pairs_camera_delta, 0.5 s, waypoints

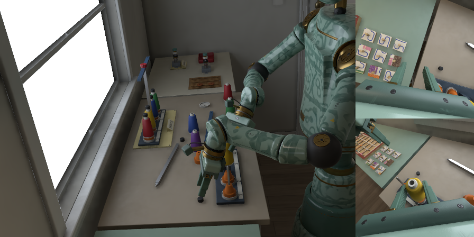R 178 101 1458, -48 87 -12, -67 -27 69, 40. L 74 216 1250, -24 88 42, -3 -44 90, 44. Base. Camera 936, -11 -89 -45

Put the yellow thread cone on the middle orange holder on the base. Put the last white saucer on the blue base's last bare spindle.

R: position x=+8 y=+59 z=+30 rotation rx=-0.1 ry=+0.0 rz=+0.0 grip=-5 | L: position x=+0 y=+0 z=+0 | base forward=+0 left=+0 turn_left=+0.0
